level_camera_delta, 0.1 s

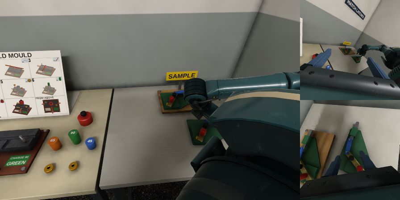R 234 414 404, 50 81 31, 52 0 -85, 58. L -297 185 137, 62 7 78, 77 -24 -59, 110. Base. Camera 1366, 0 64 77, 100 0 0

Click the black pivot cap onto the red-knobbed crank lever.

R500471500500500500503 L500500500 B500500500
